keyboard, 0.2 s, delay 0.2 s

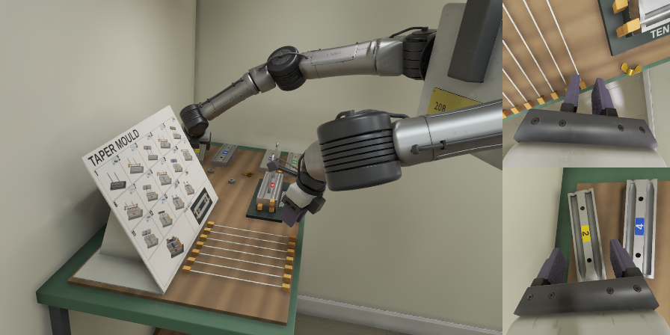R -156 468 1314, -3 70 71, 100 0 4, 72. L 139 471 844, -27 94 22, 65 0 76, 23. Base. Camera 542, 3 38 92, 100 -8 0

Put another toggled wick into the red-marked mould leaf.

L> d1 f1 s2 q11
